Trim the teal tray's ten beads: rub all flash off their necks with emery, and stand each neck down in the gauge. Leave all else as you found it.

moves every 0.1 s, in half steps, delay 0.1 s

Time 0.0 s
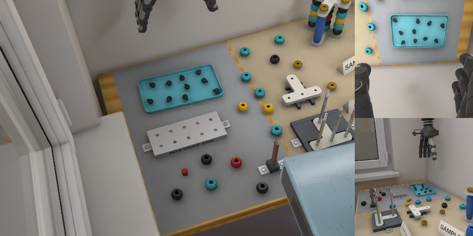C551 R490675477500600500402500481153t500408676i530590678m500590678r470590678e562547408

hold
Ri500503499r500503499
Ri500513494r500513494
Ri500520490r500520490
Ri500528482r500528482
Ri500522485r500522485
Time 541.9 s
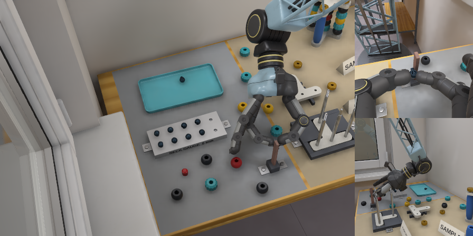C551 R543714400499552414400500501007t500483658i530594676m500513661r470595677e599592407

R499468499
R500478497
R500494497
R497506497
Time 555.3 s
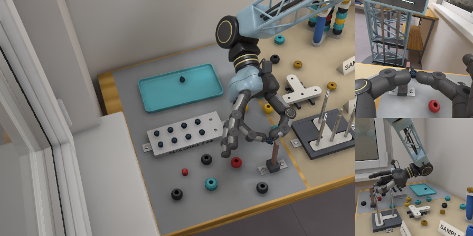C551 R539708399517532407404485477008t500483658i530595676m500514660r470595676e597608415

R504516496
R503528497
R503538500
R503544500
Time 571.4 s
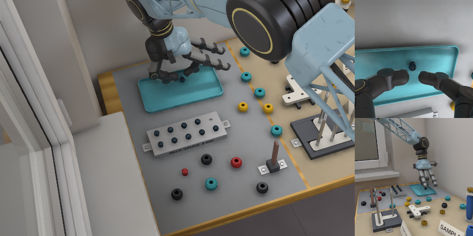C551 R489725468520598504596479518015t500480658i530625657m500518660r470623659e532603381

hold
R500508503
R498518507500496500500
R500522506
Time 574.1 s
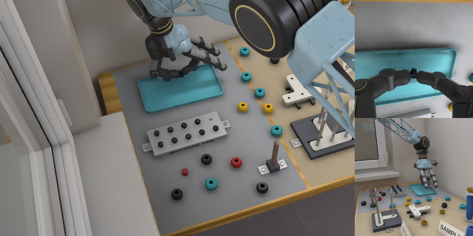C551 R489725470520598504596480520008t500483658i530610668m500514660r470610668e533603382

R512498481492462500500
R516496470486446496500
R519496464483434493500
R519498458483424491500
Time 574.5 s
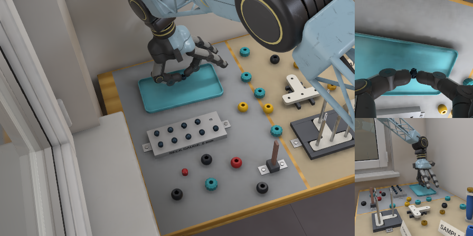C551 R491724466520598504588480544008t500483658i530610668m500514660r470610668e535599382

R521496454484418488500
R521496452485414484500
R524498452488414481500
R522498450490416480500
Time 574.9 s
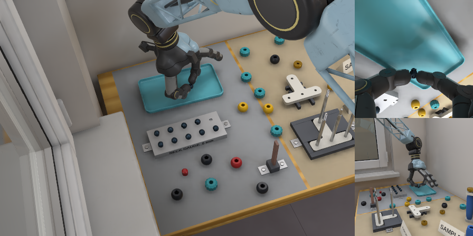C551 R496724457526596507545482588008t500483658i530610668m500514660r470610668e538591379

R522498450494416478500e505458466
R524496452498416477500
R525496450502414479500
R525496450505414479500
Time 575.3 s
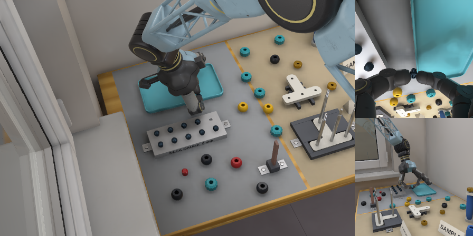C551 R501723445532591525473484595008t500483658i530610668m500514660r470610668e539579368

R527496452508418479500
R522498459509432483500
R520498466511444488500e502468455
R516502472509454492500e514476477
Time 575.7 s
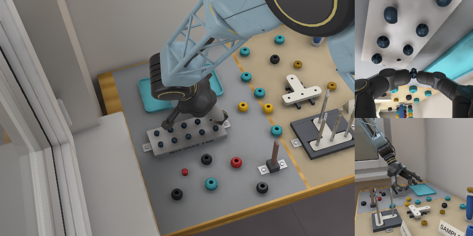C551 R506723437525586544428486568008t500483658i530610668m500514660r470610668e538571357

R512510478506464495500e513486494
R508514488504476496500e506496503
R504508496503490497500e501500504
hold
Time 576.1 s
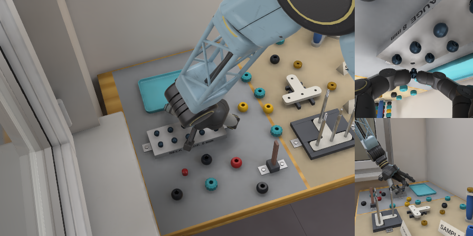C551 R508725432515582555411487543008t500483658i530610668m500514660r470610668e541568354

hold
R500500500
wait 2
R500508500499496499500
R499516501497494497500
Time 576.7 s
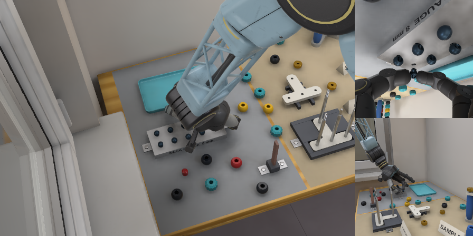C551 R508725432515582555411487543008t500483658i530610668m500514660r470610668e541568355

hold
R500504500
hold
hold
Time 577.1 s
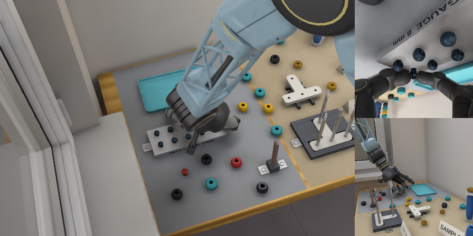C551 R508727432515583555409489541008t500483658i530610668m500514660r470610668e540569356

Rt500502499
Rt500501500m500499500
Rt500499500m500501500
hold
